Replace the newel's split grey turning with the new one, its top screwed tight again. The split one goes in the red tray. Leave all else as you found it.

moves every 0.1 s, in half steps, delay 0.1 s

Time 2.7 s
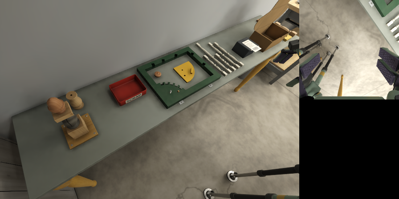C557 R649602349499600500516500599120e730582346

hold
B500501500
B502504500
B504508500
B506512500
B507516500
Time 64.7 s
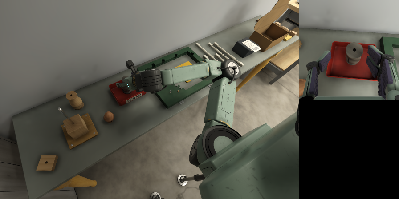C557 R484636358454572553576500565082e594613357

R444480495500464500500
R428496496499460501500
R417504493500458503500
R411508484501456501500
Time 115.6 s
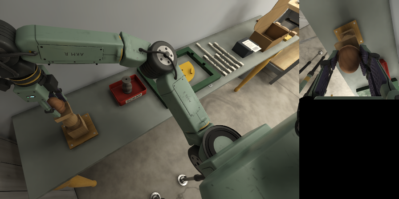C557 R434612306500600500502500600047e515580332

R497500500500608500500e500500500
R497500500501606501500e499504501
R497500500501606501500
R499500501500608500500e499504501
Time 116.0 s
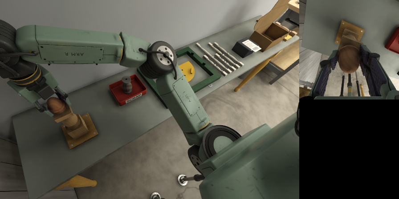C557 R434612306500600500579500562047e516580332

R499500501500608500500
R499500501500608500500e497502500
R499500501500606500500e497502500
R499500501500606500500e500500500
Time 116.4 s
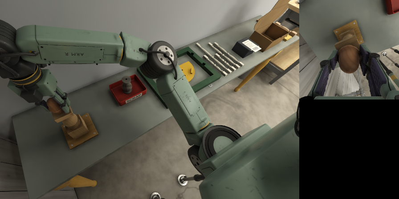C557 R434612306500600500600500497047e515580332

R499500501500602500500e499504501
R499500501500588500500
R499500501500564500500
R499500501500534500500
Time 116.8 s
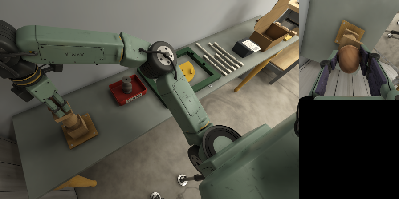C557 R433613306500600500577500437047e516580332

hold
hold
R500500500500496500510
R500500500500490500500
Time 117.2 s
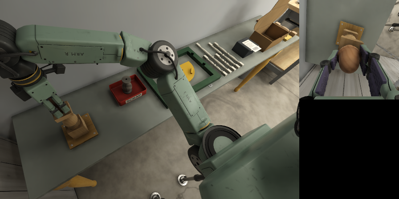C557 R433613306500600500577500436047e516579331

R500500500500470500500
R500500500500448500500
R500500500500422500500
R500500500500404500500
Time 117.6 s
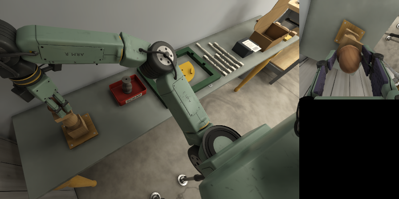C557 R433613306500600500594500467057e515581332

R500500500500394500500
R500500500500394500500e484526507
R500500500500394500500
R500502500500392500500
